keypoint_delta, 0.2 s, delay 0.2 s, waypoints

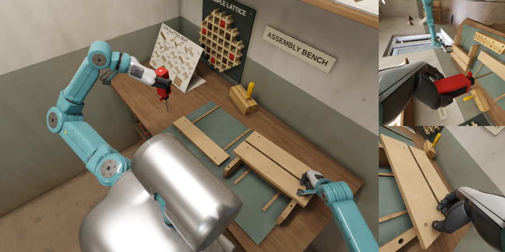R 457 834 373, 0 100 0, 32 0 95, 29, tips 14 24 124, 24 68 125, 6 68 125. L -102 508 647, 50 61 61, -77 0 63, 36, tips 16 -21 124, 24 -72 126, 6 -71 125. Base. Camera 959, 0 77 64, 100 0 0

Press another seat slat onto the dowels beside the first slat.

R500522498501500504499500496t502503501i500503500m500500500 L503499500512500491488500510t505465487i498520494m499518493 B500500500
